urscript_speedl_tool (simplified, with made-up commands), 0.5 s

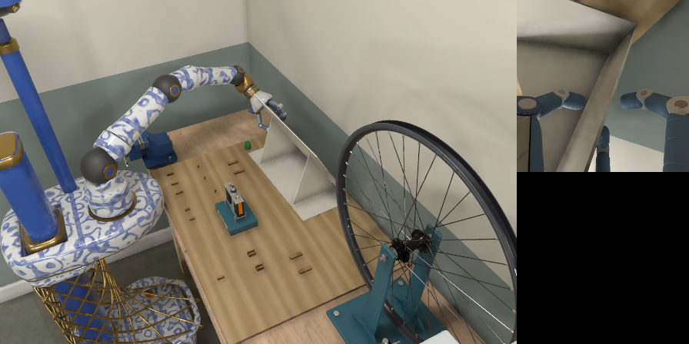R 45 1003 1424, 66 61 -43, 75 -50 44, 48, tips 0 -32 133, 28 16 133, -28 16 133. Base. Camera 1140, -3 66 75, 100 4 0

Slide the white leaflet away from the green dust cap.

speedl(in_tool([0.000, 0.000, 0.000, 0.00, 0.00, 0.00]), a=5)
rq_move(202)
set_thumb([0.000, 0.013, 0.000])
set_index([-0.008, -0.006, 0.000])
set_middle([0.008, -0.006, 0.000])
set_base([0.000, 0.000, 0.000])
